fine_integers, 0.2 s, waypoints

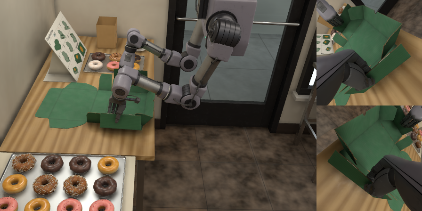R 442 -230 930, 19 -40 -90, 8 92 -39, 0, tips 14 38 124, 21 51 124, 5 51 125, -11 51 122, -29 54 109. L 464 188 921, 22 25 -94, 3 96 26, 0, tips 15 -38 125, 21 -51 124, 5 -51 126, -11 -51 121, -29 -49 109. Base. Camera 343 1507 1922, -4 -82 -57, -100 1 5
44166,-23009,92994,580,28773,-6009,0,1449,3771,12375,2074,5071,12432,500,5135,12472,-1106,5063,12217,-2947,5370,10876,46385,18829,92126,828,28979,3847,0,1511,-3829,12475,2078,-5102,12418,500,-5145,12554,-1112,-5107,12145,-2851,-4916,10904,0,0,0

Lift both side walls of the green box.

44137,-22955,92933,584,28775,-6019,0,1606,4694,12112,2081,4832,12298,500,4809,12274,-1105,4851,12117,-2929,5386,10876,46327,18632,92016,793,28998,3811,0,1736,-5169,11986,2073,-4857,12328,500,-4871,12436,-1112,-4828,12010,-2755,-4736,10831,8,2,0
